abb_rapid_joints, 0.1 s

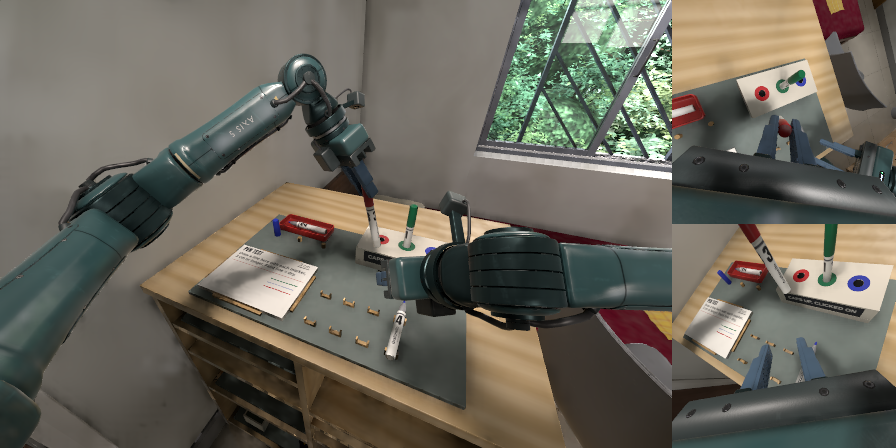R joints 96 34 -91 132 -127 72 83, 421 -9 129, 60 38 -70, 42 -90 -13, 35. L joints 88 27 -60 79 -87 89 11, 554 59 214, 15 -50 -85, -69 -67 27, 16. Torso joints 257. Base. Camera 116 19 425, 81 18 -55, 22 -98 0
T_ROB_R: MoveAbsJ [96.0,34.5,-90.5,132.0,-127.1,71.7,83.1], vmax, fine, tool0;
T_ROB_R: g_MoveTo 35.4;
T_ROB_L: MoveAbsJ [87.8,26.5,-59.6,78.8,-86.6,89.1,10.8], vmax, fine, tool0;
T_ROB_L: g_MoveTo 16.3;
Set_torso [257.2];
Set_base [0.0,0.0,0.0];

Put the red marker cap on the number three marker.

T_ROB_R: MoveAbsJ [97.5,27.2,-89.2,128.9,-117.4,84.3,94.4], vmax, fine, tool0;
T_ROB_L: MoveAbsJ [93.2,20.3,-65.7,75.7,-94.5,91.3,17.0], vmax, fine, tool0;
T_ROB_L: g_MoveTo 0.4;
Set_base [-0.1,0.0,0.0];
